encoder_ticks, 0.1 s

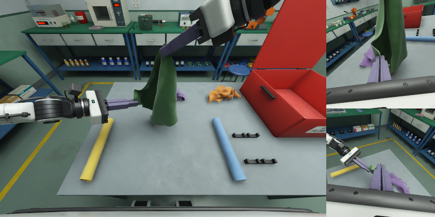R joints 148 41 -124 116 -55 28 9, 472 -9 1180, 46 67 -59, 82 -57 -1, 2. L joints 117 67 -142 122 41 8 -144, 482 124 964, 50 -79 -37, -86 -51 -8, 2. Torso joints 331. Base. Head 0 48. Camera 148 0 1298, 67 0 -74, 0 -100 0
3735,2513,639,3370,1420,2372,2146,2,3379,2810,437,3437,2514,2142,414,2,331,0,0,2048,2047,2595

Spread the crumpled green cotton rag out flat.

3712,2530,658,3370,1423,2385,2118,0,3437,2809,397,3427,2255,2168,680,0,333,0,0,2048,2046,2595
